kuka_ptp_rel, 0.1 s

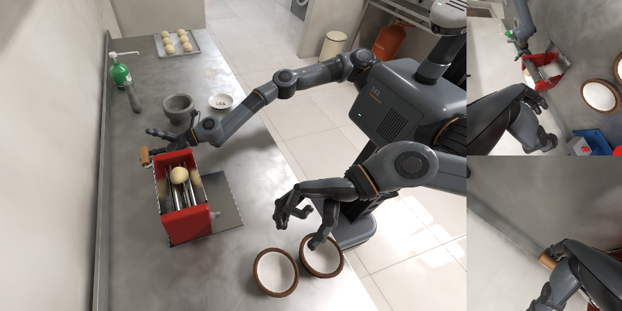R joints 77 28 -87 38 3 -23 -78, 922 -164 122, 93 0 37, 37 1 -93, 96, tips 17 -13 122, 29 107 123, 6 106 125, -18 106 121. L joints 124 95 -113 122 71 -44 -24, 638 289 250, 66 51 -55, -45 85 25, 50, tips 17 -13 124, 27 -80 125, 6 -80 124, -13 -40 67. Torso joints 552. Camera 822 410 689, -22 -60 -77, -95 31 2

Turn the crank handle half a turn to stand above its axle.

R: PTP_REL {A1 0.02, A2 -0.15, A3 -0.05, A4 -0.26, A5 0.06, A6 0.12, A7 -0.01}
R: GRIP(87.4)
L: GRIP(50.1)
